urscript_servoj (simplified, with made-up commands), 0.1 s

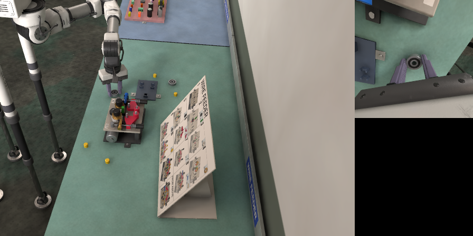R joints -51 91 91 134 90 88 -23, 575 -95 21, 0 0 -100, -86 -50 0, 35. Torso joints 569. Base. Camera 832 -1269 1016, 2 72 -69, 100 4 7
servoj([-0.8889, 1.5967, 1.5962, 2.3336, 1.5720, 1.5360, -0.4008])
rq_move(173)
set_torso([0.569])
set_base([0.000, 0.000, 0.0000])

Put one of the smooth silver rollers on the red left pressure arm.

servoj([-0.8824, 1.6286, 1.5306, 2.3261, 1.5036, 1.5621, -0.4776])
rq_move(187)
